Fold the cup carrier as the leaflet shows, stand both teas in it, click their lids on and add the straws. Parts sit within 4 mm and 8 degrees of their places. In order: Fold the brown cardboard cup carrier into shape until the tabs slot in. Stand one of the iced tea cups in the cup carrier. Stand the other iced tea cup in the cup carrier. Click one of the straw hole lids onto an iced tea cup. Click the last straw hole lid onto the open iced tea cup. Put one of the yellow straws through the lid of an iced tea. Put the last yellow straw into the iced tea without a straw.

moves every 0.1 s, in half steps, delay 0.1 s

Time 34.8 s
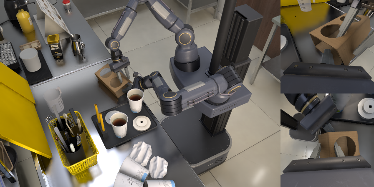C549 R472790528527591467423499436033e497689595 L468801517419556513517501599000e529736439

R504498501
R502498500500500500490
R502498500500500500490
R502498500500498500490
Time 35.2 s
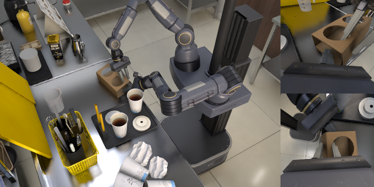C549 R472790529527591467423499436025e497689595 L468801517419556513517501599000e529736439

R502498500500498500490e497506507
R502500500500500500493
hold
R502498500
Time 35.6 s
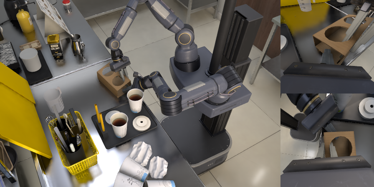C549 R472790529527591467423500436014e497690596 L468801517419557513517501599000e529736439

hold
R502498500498498502495
hold
hold
R502504500
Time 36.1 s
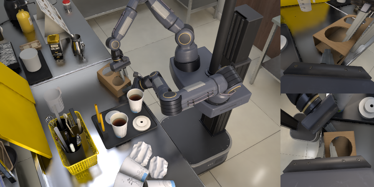C549 R472790529527591467423500436014e497690596 L468801517419557513517501599000e529736439

R504510499
R504516501500498500500
R504518501
R502514500
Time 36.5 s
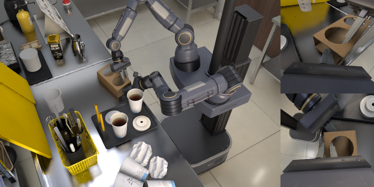C549 R472793529527590467423499436014e496691596 L468801517419557513517501599000e529736439

R502508500
hold
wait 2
R502502498
R500502498
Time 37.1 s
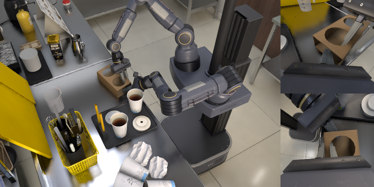C549 R472795529527590467423500436014e495692596 L468801517419557513517501599000e529736439

hold
R499502496
R497502496
R497502496
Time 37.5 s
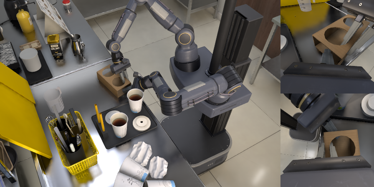C549 R472795529527590467423500436014e495692595 L468801517419556513517501599000e529736439

R497502496500498502500
R497502496
hold
hold
R497504496
